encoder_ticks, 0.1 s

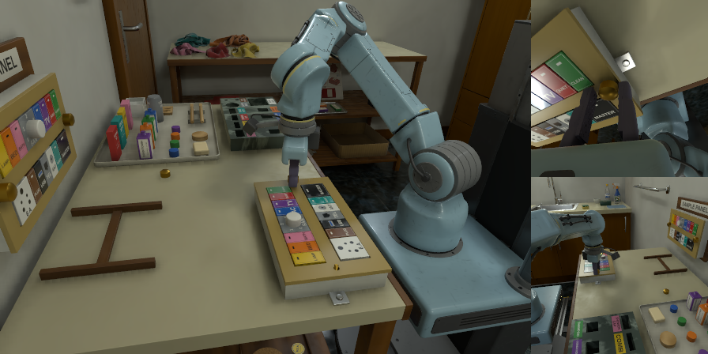R joints -114 -53 -74 128 -80 95 -128, 396 -3 54, 0 0 -100, -30 -95 1, 28. Torso joints 321. Camera 576 600 388, -17 -86 -48, -98 19 2
751,1447,1203,3499,1139,3124,587,28,321

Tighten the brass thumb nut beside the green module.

747,1446,1203,3498,1139,3125,590,17,321
